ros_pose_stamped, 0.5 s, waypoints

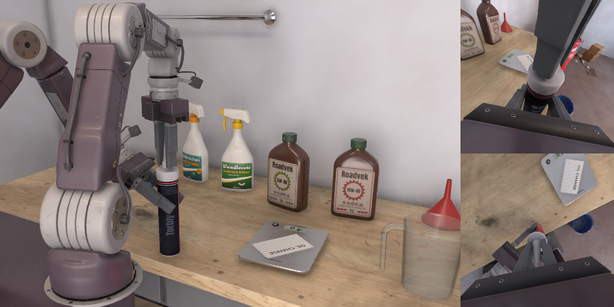R 414 -64 233, 0 0 -100, -26 -97 0, 21. L 417 -76 131, 20 -79 -57, -97 -25 0, 48. Camera -381 -681 546, 83 47 -29, 49 -87 0
right_pose: {position: {x: 0.4138, y: -0.0643, z: 0.2327}, orientation: {x: -0.991, y: 0.131, z: 0.003, w: 0.000}}
right_gripper: {position: 0.0212}
left_pose: {position: {x: 0.4171, y: -0.0762, z: 0.1310}, orientation: {x: 0.702, y: -0.542, z: 0.365, w: 0.284}}
left_gripper: {position: 0.0483}

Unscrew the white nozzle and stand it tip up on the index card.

right_pose: {position: {x: 0.4139, y: -0.0641, z: 0.2331}, orientation: {x: -0.920, y: -0.391, z: 0.003, w: 0.000}}
right_gripper: {position: 0.0000}
left_pose: {position: {x: 0.4164, y: -0.0760, z: 0.1321}, orientation: {x: 0.701, y: -0.543, z: 0.366, w: 0.282}}
left_gripper: {position: 0.0423}
